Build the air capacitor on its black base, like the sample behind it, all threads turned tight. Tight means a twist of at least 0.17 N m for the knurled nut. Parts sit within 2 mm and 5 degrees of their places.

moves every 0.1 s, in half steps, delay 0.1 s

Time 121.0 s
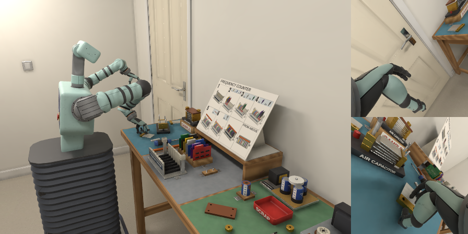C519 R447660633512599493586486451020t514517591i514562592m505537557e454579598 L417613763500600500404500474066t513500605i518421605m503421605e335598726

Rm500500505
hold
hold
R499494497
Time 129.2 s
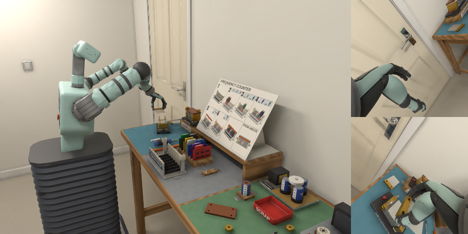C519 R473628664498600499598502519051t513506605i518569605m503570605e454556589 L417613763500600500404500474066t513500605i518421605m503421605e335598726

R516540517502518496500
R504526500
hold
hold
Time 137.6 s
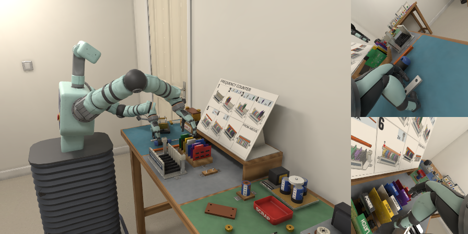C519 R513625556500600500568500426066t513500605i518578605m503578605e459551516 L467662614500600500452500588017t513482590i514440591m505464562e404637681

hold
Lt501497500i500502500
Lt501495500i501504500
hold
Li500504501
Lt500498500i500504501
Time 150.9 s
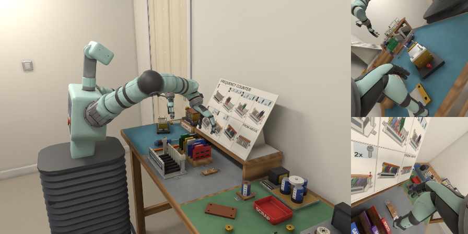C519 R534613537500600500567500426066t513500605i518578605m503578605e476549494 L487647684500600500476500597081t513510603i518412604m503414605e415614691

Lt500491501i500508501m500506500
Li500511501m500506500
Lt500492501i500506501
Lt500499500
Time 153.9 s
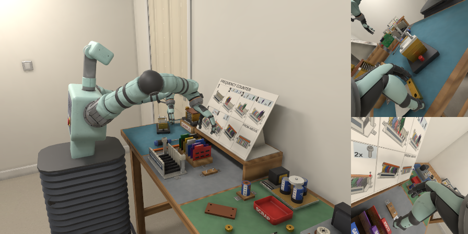C519 R534613537500600500567500426066t513500605i518578605m503578605e476549494 L487658684500600500476500597058t513497605i518425606m503427605e415619689

Lt500497500i500503500m500500499
Lt500501500i500503500m500499500
Li500503500
Li500503500
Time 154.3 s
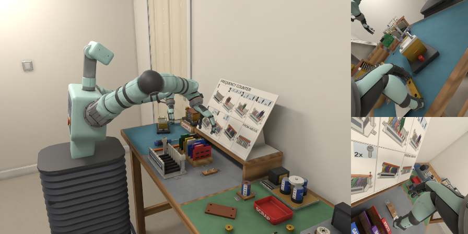C519 R534613537500600500567500426066t513500605i518578605m503578605e476549494 L487658684500600500476500597055t513496605i518428606m503428605e415619689

Li500504500
Lt500501500i500499500
Lt500493500i500503500m500503500
Lt500485499i500507499m500505499
Lt501480499i500512499m500507499
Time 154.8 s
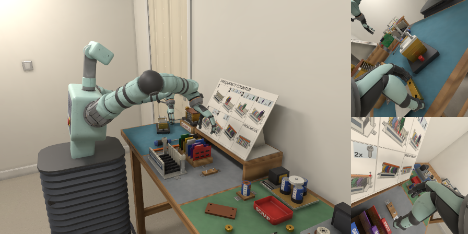C519 R534613537500600500567500426066t513500605i518578605m503578605e476549494 L487658684500600500476500597054t513495605i518430606m503429606e415619689

hold
Lt501480498i499514498m500508499
hold
hold
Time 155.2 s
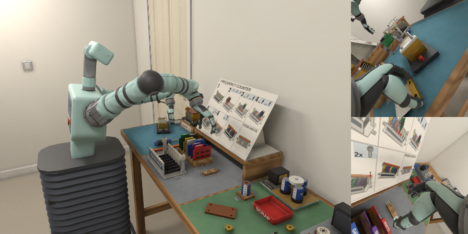C519 R534613537500600500567500426066t513500605i518578605m503578605e476549494 L487658684500600500476500597051t513494605i518430605m503430605e415619689

hold
L496470500
L496440498
L496406494501496498500
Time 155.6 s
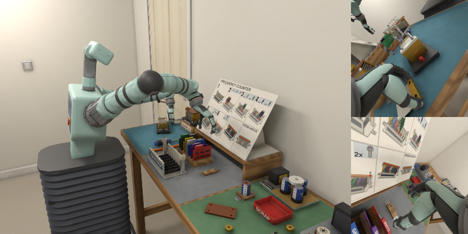C519 R534613537500600500567500426066t513500605i518578605m503578605e476549494 L487654684500600500476500597051t513494605i517431605m503430605e414617690

L493384487500486500500
L489390468500466500500
L484408447500446500500
L480438437498434499500
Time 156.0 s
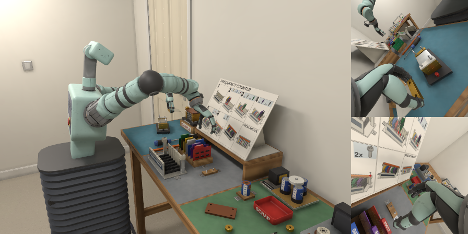C519 R534613537500600500567500426066t513500605i518578605m503578605e476549494 L486632679500600501458499591051t513494605i517431605m503430605e408609697

L479464434498430499500e459508520
L480484432500428500500
L482494433500428500500
L481498430498428499500
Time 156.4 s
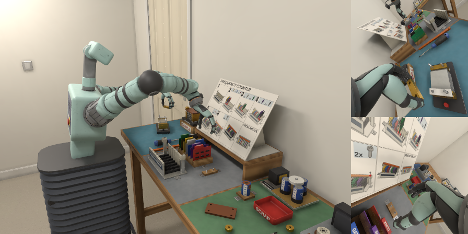C519 R534613537500600500567500426066t513500605i518578605m503578605e476549494 L482626665499600502418498557051t513494605i517431605m503430605e401609701

L481498430498428499500e512484499
L480506432500430500500
L482516437500434500500
L488528456498454499500
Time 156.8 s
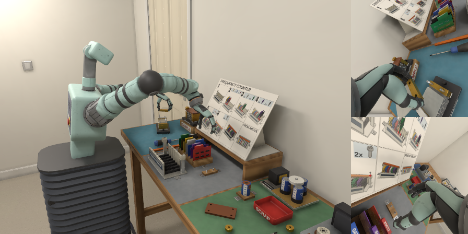C519 R534613537500600500567500426066t513500605i518578605m503578605e477549495 L478627650499600503400499507051t513494605i517431605m503430605e406604700

L493536479498476499500
L495524493498490499500
hold
hold
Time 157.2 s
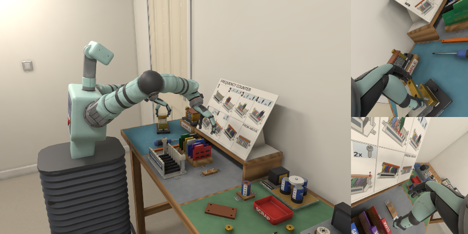C519 R534614537500600500567500426066t513500605i518578605m503578605e477549495 L477633645499600502401500490051t513494605i517431605m503430605e407606699

hold
L499500497
L499502497500502500500
L498504499
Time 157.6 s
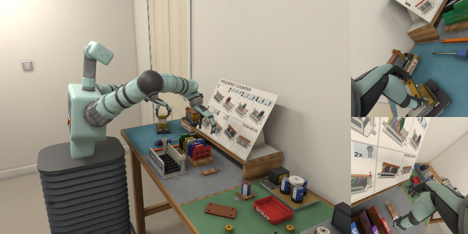C519 R534613537500600500567500426066t513500605i518578605m503578605e476549494 L477634645499600502400500490051t513494605i517431605m503430605e408607698

L498506499
L496506498t499480498i501513499
L496504500
L497502501
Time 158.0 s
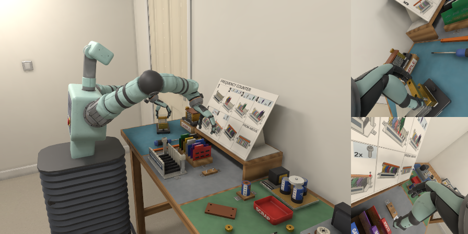C519 R534613537500600500567500426066t513500605i518578605m503578605e477549494 L477636645499600502400499491051t512494605i518431605m503430605e407608698

hold
hold
Lt502480498
L498494499
L498486499
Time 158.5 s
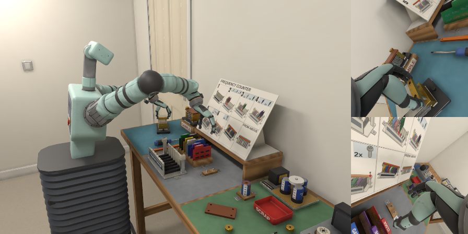C519 R534613537500600500567500426066t513500605i518578605m503578605e477549494 L477636645499600502400499491051t511494605i519431606m503430605e407608698

L496480498
hold
L497492501
Lt503480497i499513498
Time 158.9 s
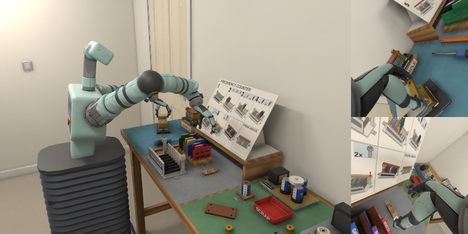C519 R534613537500600500567500426066t513500605i518578605m503578605e477549494 L477634645499600502400499491051t512494605i519431606m503430605e408606698

hold
hold
L498498499498496499500
L498498499498492499500
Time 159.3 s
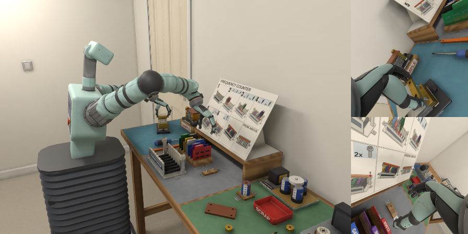C519 R534613537500600500567500426066t513500605i518578605m503578605e477549494 L477634645499600501400499490051t513494604i518431605m503430605e407606698

L496500498498494499500
L496504498
L498506499
L497506501
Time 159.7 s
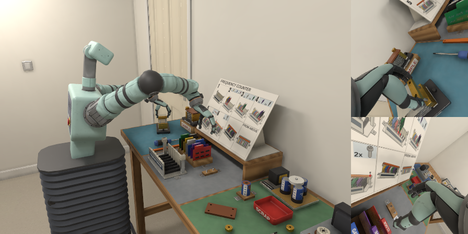C519 R534613537500600500567500426066t513500605i518578605m503578605e477549494 L477635645500600500401500487051t514494604i518431605m503430605e408607698

hold
hold
hold
L498488499
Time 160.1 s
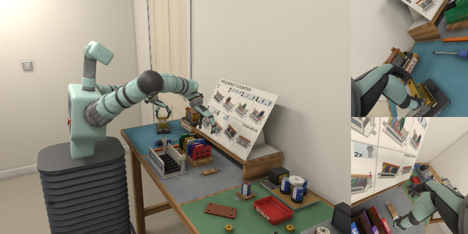C519 R534613537500600500567500426066t513500605i518578605m503578605e477549494 L477636645500600500401500487051t514494604i518431605m503431605e407608698

L498480499
L498484499
hold
hold
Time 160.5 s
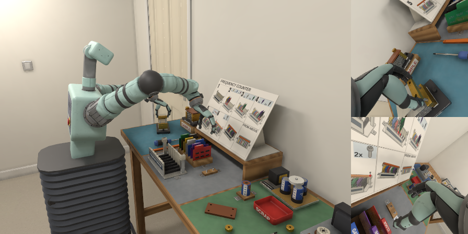C519 R534613537500600500567500426066t513500605i518578605m503578605e477549494 L477634645500600500401500487051t514494604i518431605m503430605e408606698

L497496501503504499500
L497498501505506498500
L497502501503504499500
L498504499
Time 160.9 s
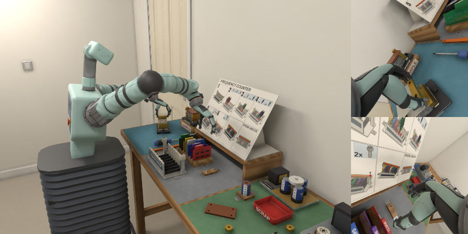C519 R534613537500600500567500426066t513500605i518578605m503578605e477549494 L477634645500600502401501490051t514494604i518431605m503431605e407607698

L498506499t500480498
L496506500
L496502500
hold
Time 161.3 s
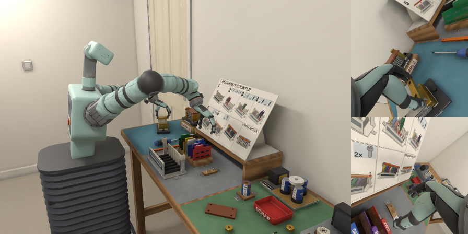C519 R534613537500600500567500426066t513500605i518578605m503578605e477549494 L477636645500600502400500490051t513494604i518431605m503430605e407608698

L498496499
hold
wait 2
L498504499
L498512499
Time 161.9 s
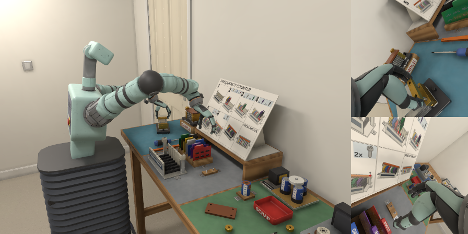C519 R534613537500600500567500426066t513500605i518578605m503578605e477549494 L477636645500600502401501490051t513494604i518431605m503430605e407608698

L497516501e496524496
L497518501
L498520499
L496520498
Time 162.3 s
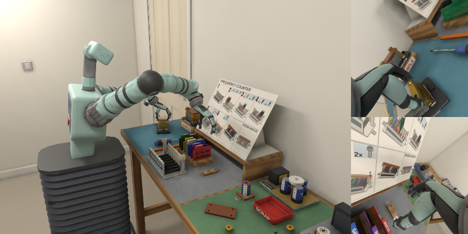C519 R534613537500600500567500426066t513500605i518578605m503578605e477549494 L477640645500600502400500490051t513494604i518431605m503430605e406612698

hold
L498500499
hold
hold
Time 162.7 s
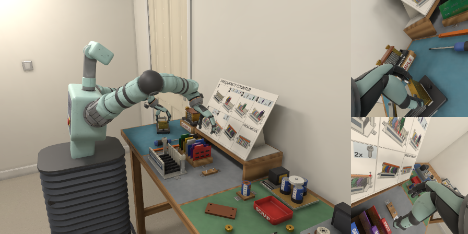C519 R534613537500600500567500426066t513500605i518578605m503578605e477549494 L477643645500600502401500490051t513494604i518431605m503430605e406614697

R499504475500508500500 Lt501485499i499509499m501505499
R502512447500520500500 Lt500495500i500503500m500502500
R502522419500530500500 Lt500501500i500499500m500499500
R503530394500538500500e492534458 L498492499t500501500i500499500
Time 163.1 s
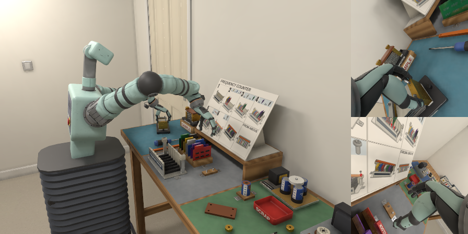C519 R534616529500600500560500420066t513500605i518578605m503578605e475551490 L477643645500600502401500490052t513495604i518431605m504430606e406614697

R504534384500544500500e489538454 L498472499t500501500i500498500m500498500
R505534382500544500500 L496446503t500502500i500498500m500497500
R505534382498544499500 L492426525500498500500t500505500i500493500m500493500
R505534382498544499500e493532474 L488420552500494500500t500504500i500493500m500493500
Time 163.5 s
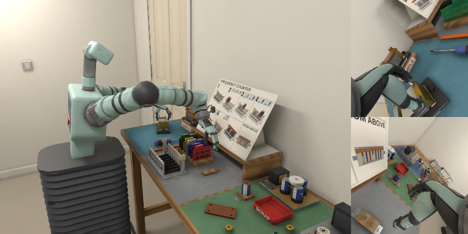C519 R536624504500600501531501405066t513500605i518578605m503578605e472559480 L477635646500600502401501490057t513497604i518428605m503427606e406606699

R504532384498544499500 L482446585500490500500
R504532384498544499500 L477478614498486499500
R504532384498544499500 L473492625498484499500i500499500
R506532385498544499500 L473496625500486500500
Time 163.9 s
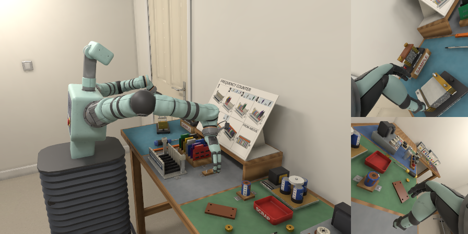C519 R537632477499600501497501400066t513500605i518578605m503578605e471565476 L473626666501600501402501481066t513501604i518422605m503422606e390600707

R505540391498542499500 L476496624500486500500e431494513
R505546404498536499500e529544514 L477496623499484502500t500499500e442494509
R503548439499522497500 L476496624500484500500e445490506
R501544476499508497500 L474496624500484500500e453492504
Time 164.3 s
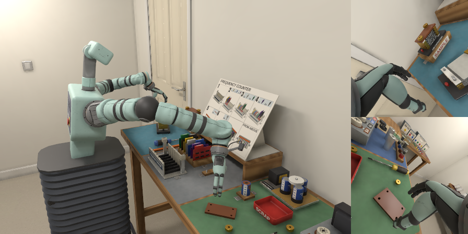C519 R539642455499600500468500405066t513500605i518578605m503578605e476573479 L468626693500600500404500470066t513500604i518422605m503421606e375598709

R499524497 L475494622500484500500
L475496613500486500500
R498496504500500500500 L481496589500490500500
L487496558503492499500
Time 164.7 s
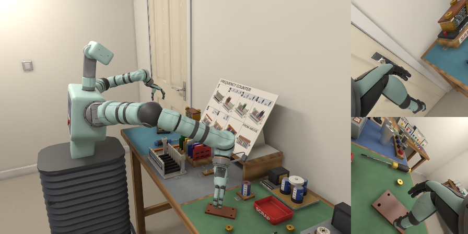C519 R539647454500600500466500406066t513500605i518578605m503578605e477575479 L463625719500600499408500461066t513500604i518422605m503421606e369596709

L493498528
hold
L498498499500500500500
hold
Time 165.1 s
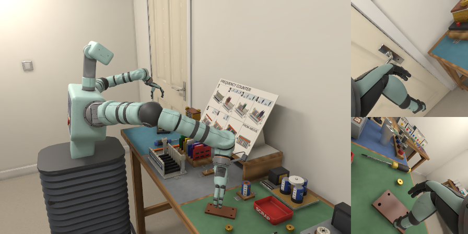C519 R539647454500600500466500406066t513500605i518578605m503578605e477575479 L463625724500600500409500458066t513500604i518422605m503421606e368596709

R497498501
R500510500
R503526499
R503536499
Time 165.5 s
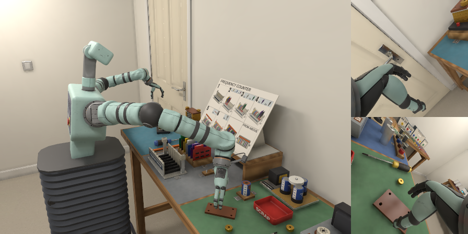C519 R539650454500600500466500406066t513500605i518578605m503578605e479577480 L462625725500600500409500458066t513500604i518422605m503421606e369596709

R503538499
R500532500
R497526501498498499500
R497512501
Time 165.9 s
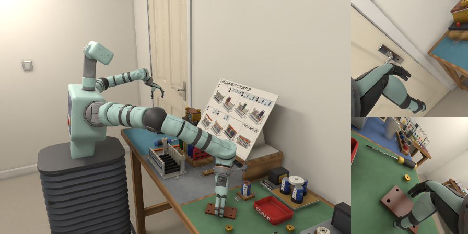C519 R540658454500600500467500406066t513500605i518578605m503578605e481581482 L463625724500600500409500458066t513500604i518422605m503421606e369596709

R497502501
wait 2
R498498499t500502500i500497500m500497500
Rt500505500i500495500m500495500 L498496499
hold
Rt500505500i500495500m500495500
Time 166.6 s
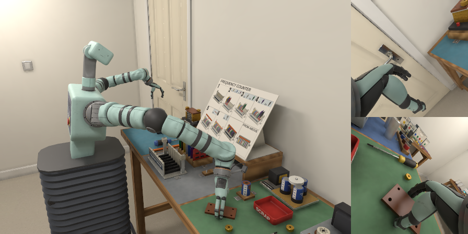C519 R540659453500600499467499406059t513503605i518574605m504576605e481581482 L463625725500600500409500458066t513500604i518422605m503421606e369596709

Rt500505500i500495500m500495500
Rt500505500i500495500m500495500
Rt500505500i500499500m500495500
Rt500499500m500495500
Rm500495500
Rt500499500m500495500
Rt500504500i500498500m500499500
Rt500510500i500495500m500499500
Rt501514500i500493500m500497500
Rt501514499i499492499
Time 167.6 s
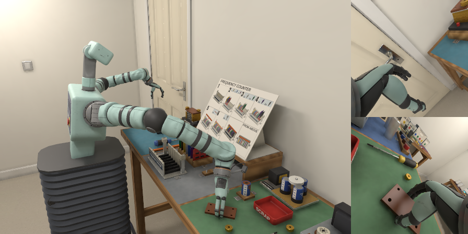C519 R540659454500600499467499406053t513506605i518571605m504572605e481581482 L463625725500600500409500458066t513500604i518422605m503421606e369596709

Ri499491499m500495499
Rm500494499
hold
hold
R497472501
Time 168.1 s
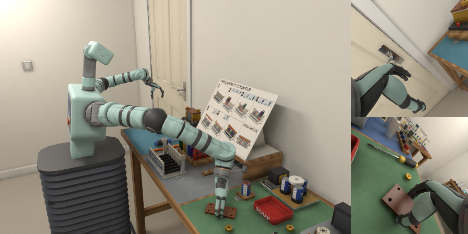C519 R540659454500600499467499406052t513506604i517570605m504571605e481581482 L463625724500600500409500458066t513500604i518422605m503421606e369596709

R497440501
R496404503
R491382513500496500500
R482384540500488500500
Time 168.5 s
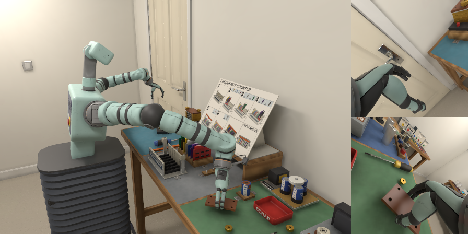C519 R540644454500600500467500405052t513506604i517570605m503571605e476572478 L463625724500600500409500458066t513500604i518422605m503421606e368596709

R475400568500480500500
R468432596500472500500
R463464615502468501500
R458484624501466503500
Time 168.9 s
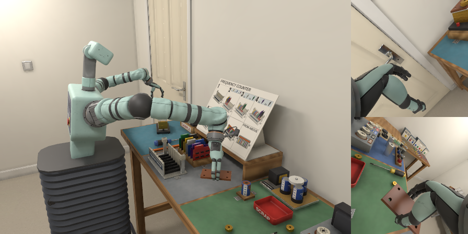C519 R534626471501600500484500401052t513506604i517570605m503571605e467564473 L462625724500600500409500458066t513500604i518422605m503421606e369596709

R457494626499464502500
R457498626502464501500t499513500m500496500
R457498626502464501500
R457498626501464503500e530478539
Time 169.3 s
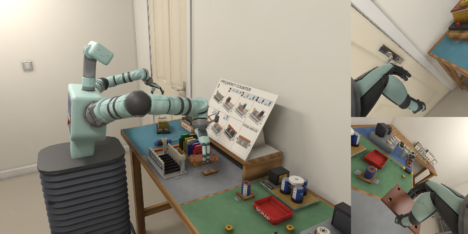C519 R526625499501600500511499401052t512506605i517570605m503571605e469562475 L463625725500600500409500458066t513500604i518422605m503421606e369596709

R457498626501464503500e536478549
R457498626502464501500e539478557
R457500626502464501500
R457500626502464501500
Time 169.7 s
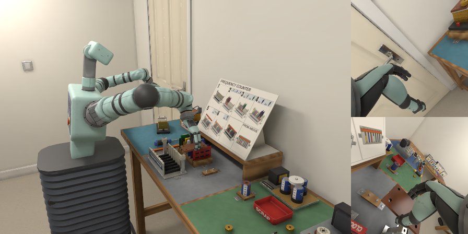C519 R517625526501600499537499407052t512506605i517570605m503571605e477557488 L463625725500600500409500458066t513500604i518422605m503421606e369596709

R457500626501464503500
R456500625501462503500
R456500625504462502500t502513499i500492500m500495499
R457500626504464502500
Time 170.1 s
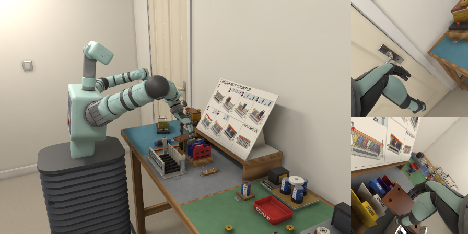C519 R508625553501600499562499421052t512506605i517570605m503571605e485554507 L463625725500600500409500458066t513500604i518422605m503421606e369596709

R457500626502464501500
R457500626502462501500
R456500625502462501500
R456500625502464501500
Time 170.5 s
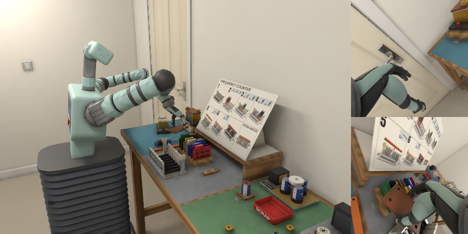C519 R500626581501600499581499441052t513506605i518570605m503571605e488553530 L462625725500600500409500458066t513500604i518422605m503421606e369596709

R456500625502464501500
R458500624502462501500
R458500624502462501500e480520595
R456500625504462502500e476528593
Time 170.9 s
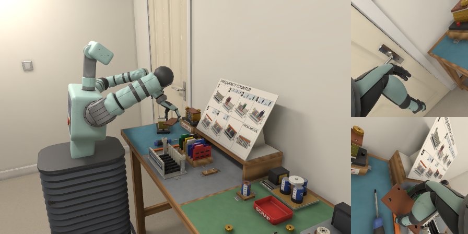C519 R491626609501600499594499465052t513506605i518570605m503571605e484555553 L462625725500600500409500458066t513500604i518422605m503421606e368596709

R457502624504464502500
R457500624502464501500
R457500624502462501500
R458506620502464501500
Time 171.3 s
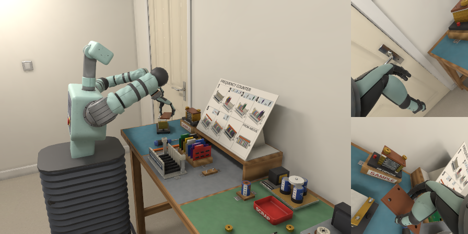C519 R482626636500600499600500491052t513506605i518570605m503571605e475559572 L462625725500600500409500458066t513500604i518422605m503421606e369596709

R462516608502468501500t499513499
R473532572504478500500
R487540531504488500500
R495528506
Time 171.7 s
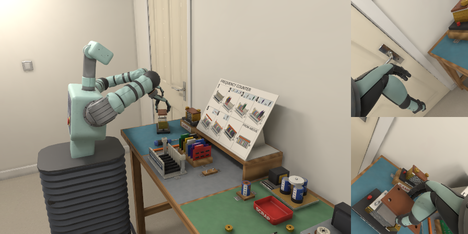C519 R475631656500600499599500510052t512506605i518570605m503571605e468567583 L462625725500600500409500458066t513500604i518422605m503421606e369596709

hold
hold
hold
hold
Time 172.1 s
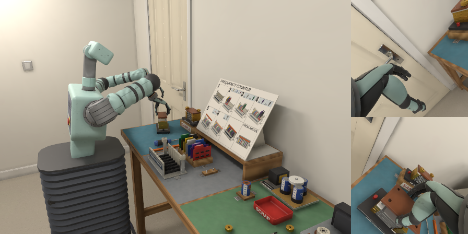C519 R475634656500600500599500512052t512506605i518570605m503571605e468568583 L462625725500600500409500458066t513500604i518422605m503421606e369596709

hold
R500498496
R503498495
hold
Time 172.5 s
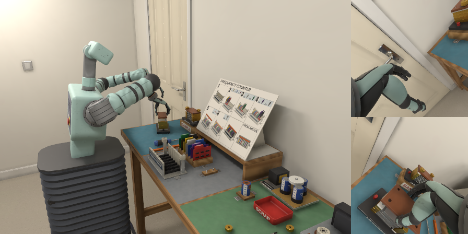C519 R475634656500600500599500512052t512506605i518570605m503571605e468568583 L462625725500600500409500458066t513500604i518422605m503421606e369596709

Rt502513499
hold
hold
R498498499500502500500
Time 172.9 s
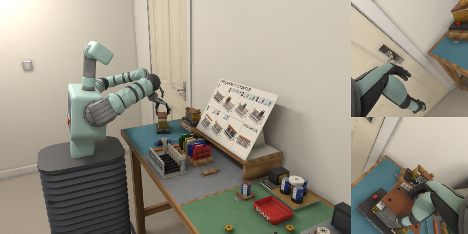C519 R476634656500600500599500512052t513506605i518570605m503571605e468568583 L462625725500600500409500458066t513500604i518422605m503421606e369596709

R497498501500504500500
R498502499
R499504497
R499506497
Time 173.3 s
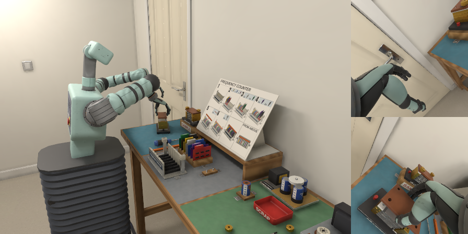C519 R475635657500600500600500510052t513506605i518570605m503571605e467569584 L462625725500600500409500458066t513500604i518422605m503421606e369596709

R499504497e504518502
R500502496e504514500
hold
hold
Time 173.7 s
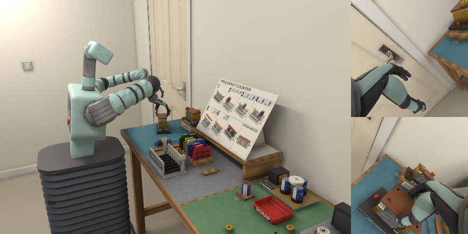C519 R476637657500600500599500510052t513506605i518570605m503570605e468571584 L462625725500600500409500458066t513500604i518422605m503421606e369596709

hold
R497496496
hold
R497496496t500513499
